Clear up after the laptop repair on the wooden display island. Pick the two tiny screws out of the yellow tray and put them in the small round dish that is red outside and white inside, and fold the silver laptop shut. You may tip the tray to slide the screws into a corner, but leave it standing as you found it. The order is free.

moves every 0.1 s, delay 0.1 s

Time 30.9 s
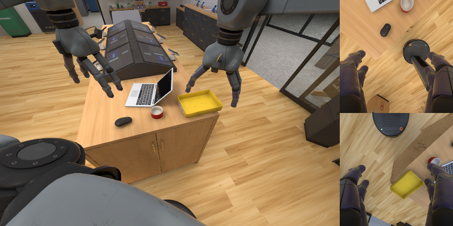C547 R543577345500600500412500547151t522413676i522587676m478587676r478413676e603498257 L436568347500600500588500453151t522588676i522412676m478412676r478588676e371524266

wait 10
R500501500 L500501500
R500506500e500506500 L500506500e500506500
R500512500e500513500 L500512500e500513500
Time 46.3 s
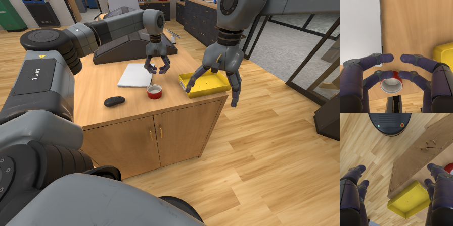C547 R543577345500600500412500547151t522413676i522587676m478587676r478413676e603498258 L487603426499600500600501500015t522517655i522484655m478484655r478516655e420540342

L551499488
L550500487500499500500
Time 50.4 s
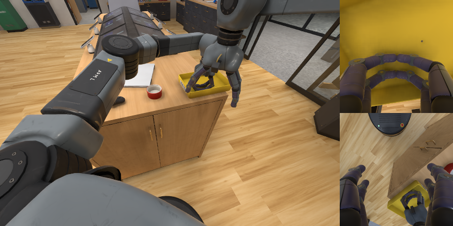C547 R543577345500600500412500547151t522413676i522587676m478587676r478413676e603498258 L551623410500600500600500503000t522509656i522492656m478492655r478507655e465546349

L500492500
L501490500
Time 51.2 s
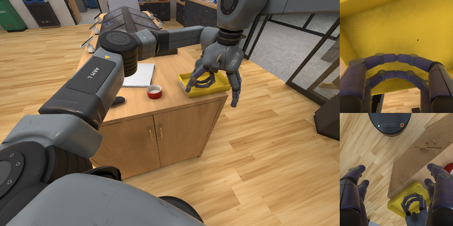C547 R543577345500600500412500547151t522413676i522587676m478587676r478413676e603498257 L551616410500600500600500503000t522509656i522492656m478492655r478507655e464543349

hold
hold
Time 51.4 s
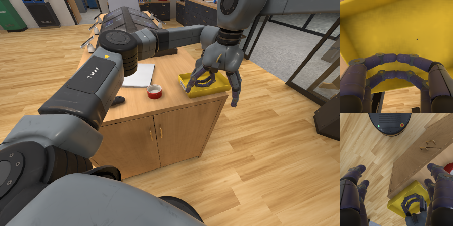C547 R543577345500600500412500547151t522413676i522587676m478587676r478413676e603498258 L551615410500600500600500503000t522509656i522492656m478492655r478507655e464543349

L497487500
L491474498
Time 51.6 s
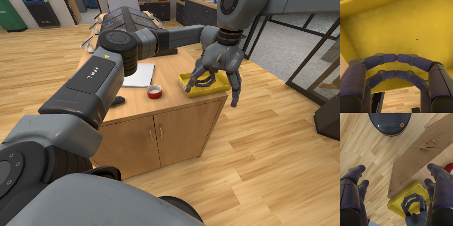C547 R543577345500600500412500547151t522413676i522587676m478587676r478413676e603498257 L551615409499600500600501503000t522509656i522492656m478492655r478507655e464543349

L479470494
L466475490
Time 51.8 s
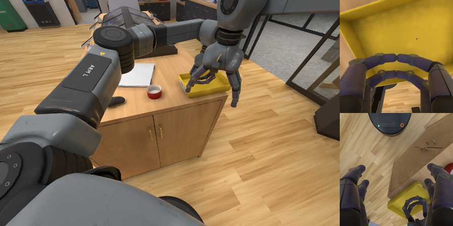C547 R543577345500600500412500547151t522413676i522587676m478587676r478413676e602498257 L548608409500600500600500503000t522509656i522492656m478492655r478507655e462540348

L456484488
L451494487
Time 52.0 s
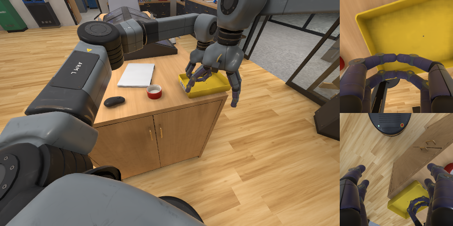C547 R543577345500600500412500547151t522413676i522587676m478587676r478413676e602498258 L540603407500600501600500503000t522509656i522492656m478492655r478507655e454537349

L449500487e447497491
L450500486e449498488
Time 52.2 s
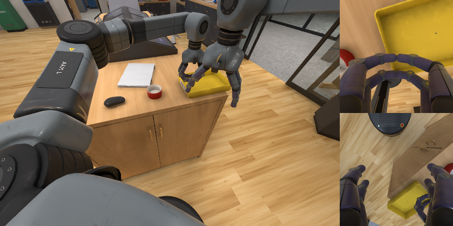C547 R543577345500600500412500547151t522413676i522587676m478587676r478413676e603498257 L529602404500600501600500503000t522509656i522492656m478492655r478507655e442536347

L450500485
L449501486
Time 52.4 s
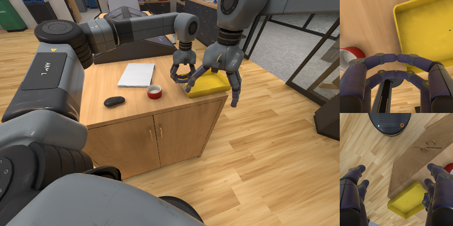C547 R543577345500600500412500547151t522413676i522587676m478587676r478413676e603498257 L518602401500600501600500503000t522509656i522492656m478492655r478507655e430536345

L449501486
L449501486
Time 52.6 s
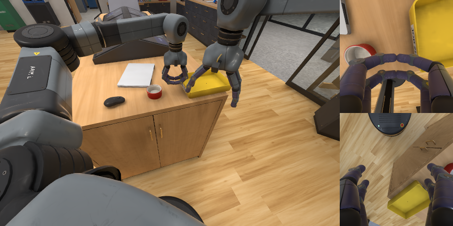C547 R543577345500600500412500547151t522413676i522587676m478587676r478413676e603498258 L507602398500600501600500503000t522509656i522492656m478492655r478507655e420537341

L450500487
L453500487
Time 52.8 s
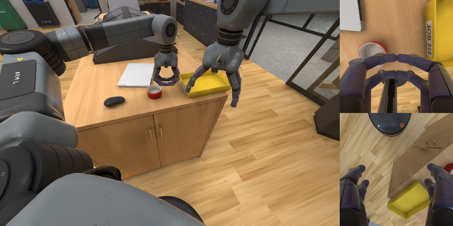C547 R543577345500600500412500547151t522413676i522587676m478587676r478413676e603498257 L496603395500600501600500503000t522509656i522492656m478492655r478507655e410539336

L463501490
L474501493
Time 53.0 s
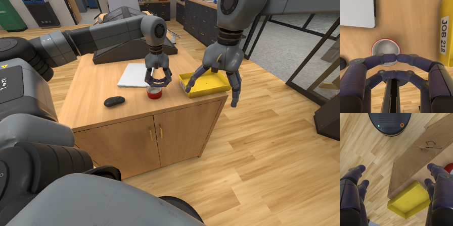C547 R543577345500600500412500547151t522413676i522587676m478587676r478413676e603498258 L486603392500600501600500503000t522509656i522492656m478492655r478507655e401542331

L487500496
L496500499
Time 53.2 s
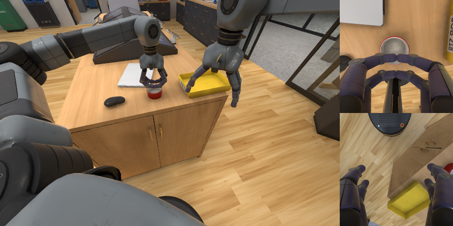C547 R543577345500600500412500547151t522413676i522587676m478587676r478413676e603498258 L482603391500600501600500503000t522509656i522492656m478492655r478507655e397544328

hold
hold
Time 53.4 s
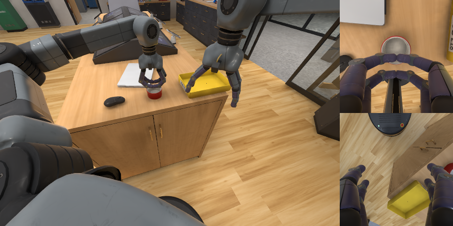C547 R543577345500600500412500547151t522413676i522587676m478587676r478413676e603498257 L481603391500600500600500503000t522509656i522492656m478492655r478507655e396544327

L499507505
L499514511
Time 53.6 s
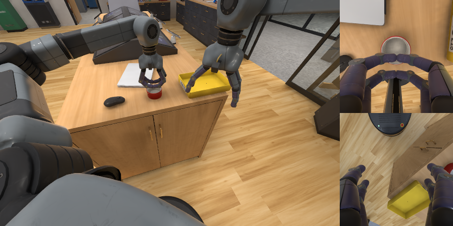C547 R543577345500600500412500547151t522413676i522587676m478587676r478413676e603498257 L481603391500600500600500503000t522509656i522492656m478492655r478507655e396544328

L500517512
L500516509
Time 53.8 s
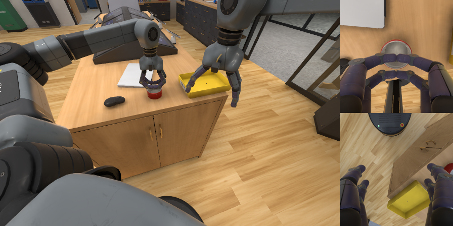C547 R543577345500600500412500547151t522413676i522587676m478587676r478413676e603498258 L481607394500600500600500503000t522509656i522492656m478492655r478507655e397544328

L500514504e500500500
L500510501e499498499
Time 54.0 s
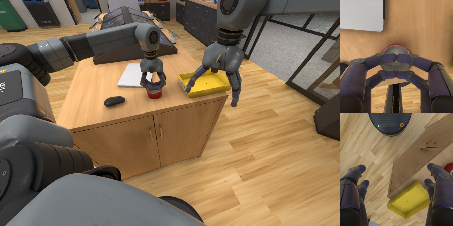C547 R543577345500600500412500547151t522413676i522587676m478587676r478413676e603498257 L481610395499600500600501503000t522509656i522492656m478492655r478507655e398545329

L500505499
hold
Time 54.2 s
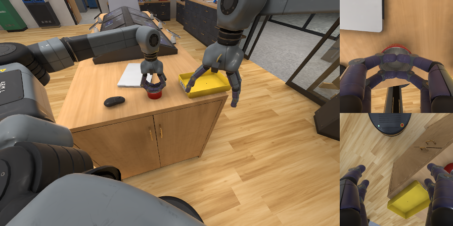C547 R543577345500600500412500547151t522413676i522587676m478587676r478413676e603498257 L481612396500600500600500503000t522509656i522492656m478492655r478507655e398544329

hold
hold
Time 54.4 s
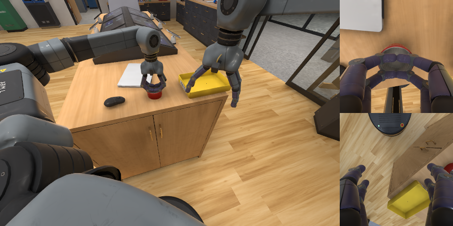C547 R543577345500600500412500547151t522413676i522587676m478587676r478413676e603498257 L481613395500600500600500503000t522509656i522492656m478492655r478507655e398544329

Lt500498499i500505498m500503499r500497499
Lt500499499i500502499m500501499r500499499
Lt500501500i500499500m500499500r500501500
Lt500502500i500497500m500498500r500502500
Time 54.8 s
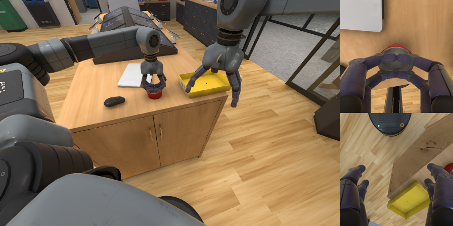C547 R543577345500600500412500547151t522413676i522587676m478587676r478413676e603498258 L481612395500600500600500503000t522509656i522492656m478492656r478507656e398544329

Lt500509501i500491500m500492500r500509500
Lt500508500m500492500
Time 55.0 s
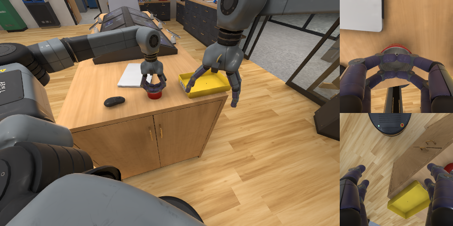C547 R543577345500600500412500547151t522413676i522587676m478587676r478413676e603498257 L481612395500600500600500503000t522510656i522491656m478491656r478509656e398544329

hold
hold
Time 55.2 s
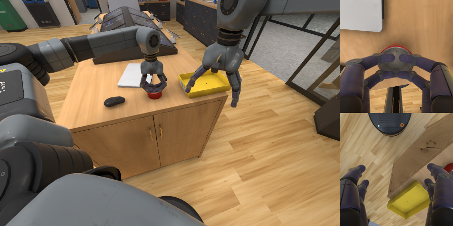C547 R543577345500600500412500547151t522413676i522587676m478587676r478413676e603498257 L481612395500600500600500503011t522516657i522485656m478486655r478514655e398544329

hold
Lr500501500
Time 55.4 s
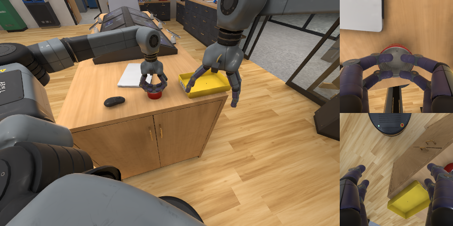C547 R543577345500600500412500547151t522413676i522587676m478587676r478413676e603498257 L481612395500600500600500503015t522518656i522483656m478483656r478517656e398544329

L501498500
L504487501
L511476503
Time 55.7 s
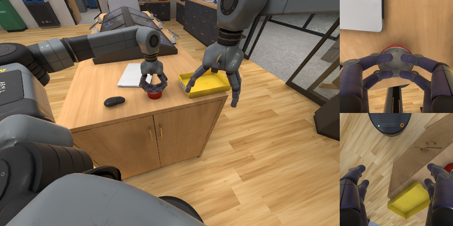C547 R543577345500600500412500547151t522413676i522587676m478587676r478413676e603498257 L481612395500600500600500503016t522518656i522483656m478483656r478517656e398544329

L526476507
L541483511
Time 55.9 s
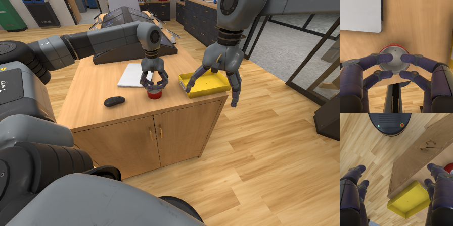C547 R543577345500600500412500547151t522413676i522587676m478587676r478413676e603498257 L483607396500600500600500503016t522518656i522483656m478483656r478517656e400543330

L550492514
L551498515
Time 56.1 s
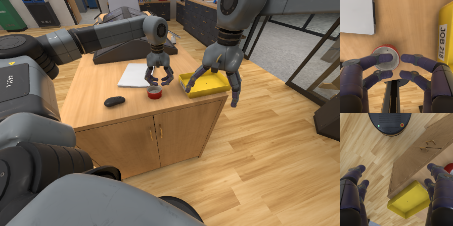C547 R543577345500600500412500547151t522413676i522587676m478587676r478413676e603498258 L492603399500600500600500503016t522518656i522483656m478483656r478517656e407540335

L551500514e545491519
L551500513e546493516
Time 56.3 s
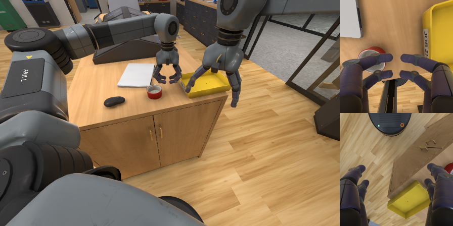C547 R543577345500600500412500547151t522413676i522587676m478587676r478413676e602498257 L503603402499600499600501503016t522518656i522483656m478483656r478517656e417538340

L551499514e549495514
L551500514
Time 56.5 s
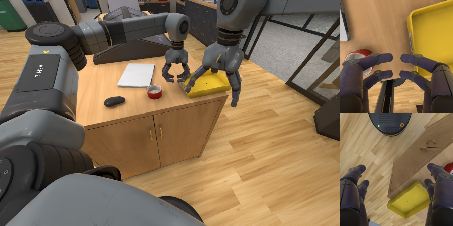C547 R543577345500600500412500547151t522413676i522587676m478587676r478413676e603498257 L514603405499600499600501503016t522518656i522483656m478483656r478517656e428536344

L551500515
L551500515
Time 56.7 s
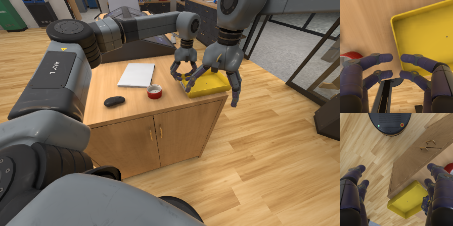C547 R543576345500600500412500547151t522413676i522587676m478587676r478413676e603498257 L525602408499600499600501503016t522518656i522483656m478483656r478517656e439536347

L551501514
L549502514
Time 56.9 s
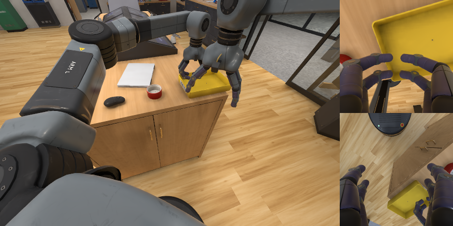C547 R543577345500600500412500547151t522413676i522587676m478587676r478413676e603498257 L536602411499600499600501503016t522518656i522483656m478483656r478517656e452537348

L544505512
L539509511
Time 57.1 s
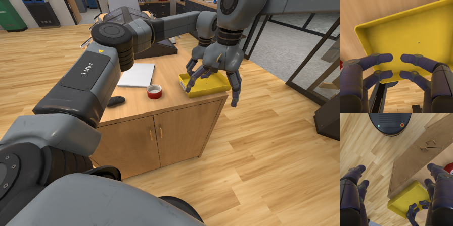C547 R543577345500600500412500547151t522413676i522587676m478587676r478413676e603498257 L547603414499600499600501503016t522518656i522483656m478483656r478517656e466538348

L533512511
L525514509
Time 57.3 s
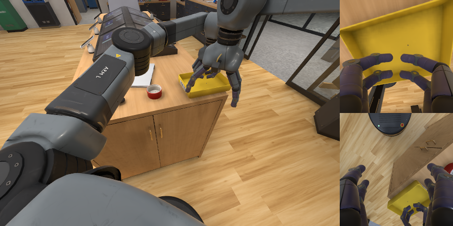C547 R543577345500600500412500547151t522413676i522587676m478587676r478413676e602498257 L556605416499600499600501503016t522518656i522483656m478483656r478517656e478542346

L516511506
L506505503
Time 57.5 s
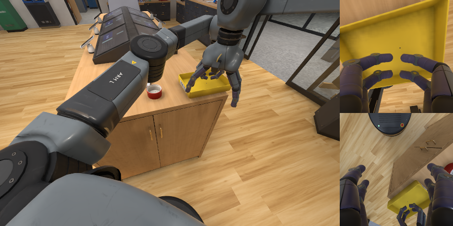C547 R543577345500600500412500547151t522413676i522587676m478587676r478413676e602498257 L562608418499600499600501503016t522518656i522483656m478483656r478517656e489545342

hold
hold
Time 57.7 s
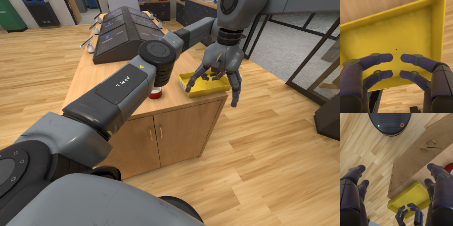C547 R543577345500600500412500547151t522413676i522587676m478587676r478413676e602498257 L564609419499600499600501503016t522518656i522483656m478483656r478517656e492547341

hold
hold
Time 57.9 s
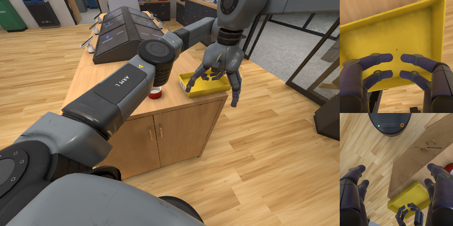C547 R543576345500600500412500547151t522413676i522587676m478587676r478413676e603498257 L564609419500600500600500503016t522518656i522483656m478483656r478517656e492547341

L501512500
L500524500
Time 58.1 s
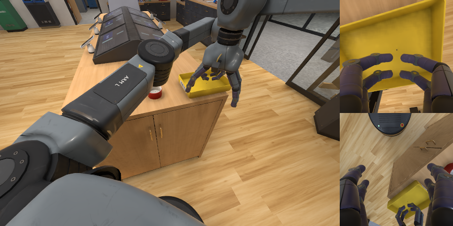C547 R543577345500600500412500547151t522413676i522587676m478587676r478413676e603498257 L564609419500600500600500503016t522518656i522483656m478483656r478517656e492547341

L498529500
L498525500
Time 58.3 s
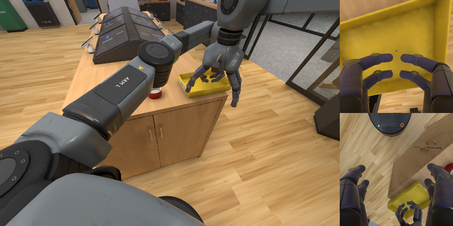C547 R543576345500600500412500547151t522413676i522587676m478587676r478413676e603498258 L564614419499600500600501503016t522518656i522483656m478483656r478517656e491549342

L500518500
L501512499
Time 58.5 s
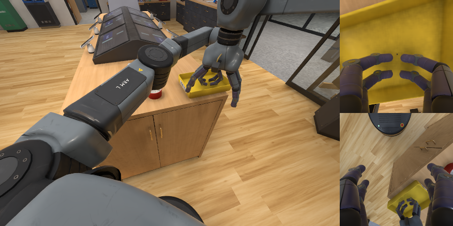C547 R543577345500600500412500547151t522413676i522587676m478587676r478413676e603498257 L563620419499600500600501503016t522518656i522483656m478483656r478517656e490551342

L501505499
hold
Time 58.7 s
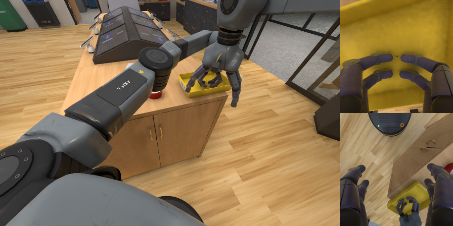C547 R543577345500600500412500547151t522413676i522587676m478587676r478413676e603498257 L564623419500600500600500503015t522518656i522483656m478483656r478517656e491553342

hold
Lt500496500i500504500m500504500r500496500
